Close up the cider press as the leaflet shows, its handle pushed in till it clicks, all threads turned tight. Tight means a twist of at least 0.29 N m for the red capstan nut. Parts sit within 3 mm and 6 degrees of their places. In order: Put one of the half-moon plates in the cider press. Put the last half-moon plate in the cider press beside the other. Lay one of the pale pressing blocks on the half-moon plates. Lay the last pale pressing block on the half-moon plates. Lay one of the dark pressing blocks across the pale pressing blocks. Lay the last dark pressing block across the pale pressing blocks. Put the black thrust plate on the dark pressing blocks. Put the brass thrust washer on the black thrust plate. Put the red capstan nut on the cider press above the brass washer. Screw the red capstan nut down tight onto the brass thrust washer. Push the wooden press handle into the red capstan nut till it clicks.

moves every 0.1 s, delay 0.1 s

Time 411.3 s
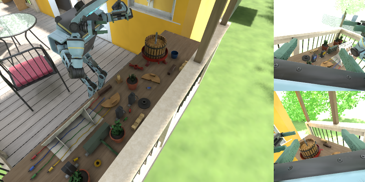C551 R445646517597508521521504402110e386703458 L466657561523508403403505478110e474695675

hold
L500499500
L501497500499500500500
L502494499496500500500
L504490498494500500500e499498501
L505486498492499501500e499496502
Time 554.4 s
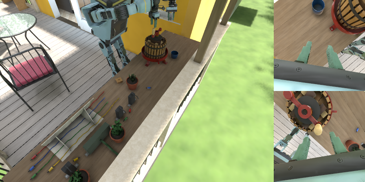C551 R536682589507600500542497409053e468633546 L593714676504590457400500491040e538663755

R461493465499500489500
R462497467500500490500
R466495470500500490500
R473498477499500493500
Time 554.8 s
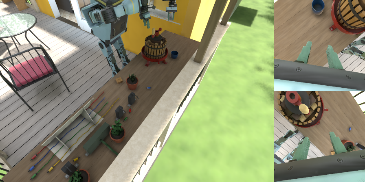C551 R518677573527596500541489409053e440631524 L593713676504590458400500491040e538664755

R481499484
R491500492500500500500
R498500498
hold
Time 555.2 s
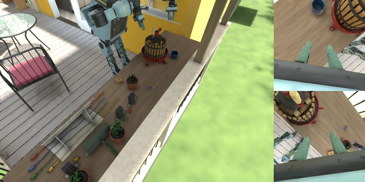C551 R511677567531595499540486409053e433632520 L593714676504590458400500491040e538664755

hold
hold
hold
hold
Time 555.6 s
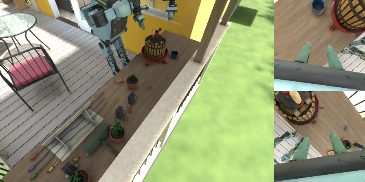C551 R511677567531595499540486409053e433632521 L593714676504590458400500491040e538664755

hold
hold
hold
hold
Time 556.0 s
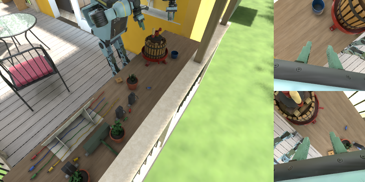C551 R511677567531595499540486409053e433632521 L593714676504590458400500491040e538664755

hold
hold
hold
hold
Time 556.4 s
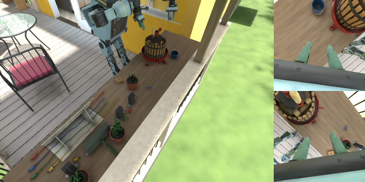C551 R511677567531595499540486409053e433632521 L593714676504590458400500491040e538664755

done
